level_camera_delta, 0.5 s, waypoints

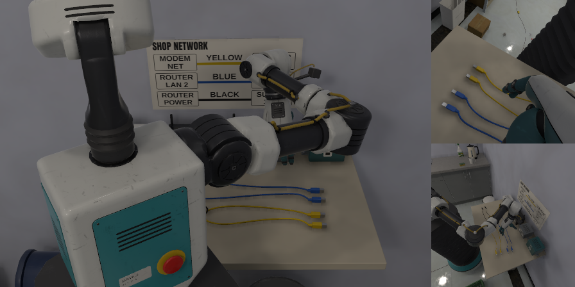R 177 818 1122, 17 96 24, -6 25 -97, 96, tips 15 -12 123, 23 106 124, 6 106 125, -10 40 66, -21 39 60. Base. Camera 994, -1 59 81, 100 2 0

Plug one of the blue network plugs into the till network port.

R491505511504505506481t500514501i500484501m500487500r500500500l500500500 B500500500
